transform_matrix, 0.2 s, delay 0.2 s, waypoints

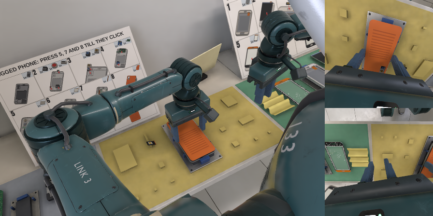R 385 -221 920, 0 0 -100, -17 99 0, 30. L 430 3 870, 0 0 -100, 6 100 0, 75. Base. Camera 39 223 1422, 66 -26 -70, -47 -87 -13
right matrix: -0.986 -0.168 0.004 0.385 -0.168 0.986 -0.001 -0.221 -0.004 -0.001 -1.000 0.920; gripper: 0.030
left matrix: -0.998 0.060 0.001 0.430 0.060 0.998 0.003 0.003 -0.001 0.003 -1.000 0.870; gripper: 0.075
base: 0.000 0.000 0.000

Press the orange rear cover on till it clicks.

left matrix: -0.998 0.060 0.001 0.430 0.060 0.998 0.002 0.003 -0.001 0.002 -1.000 0.869; gripper: 0.072
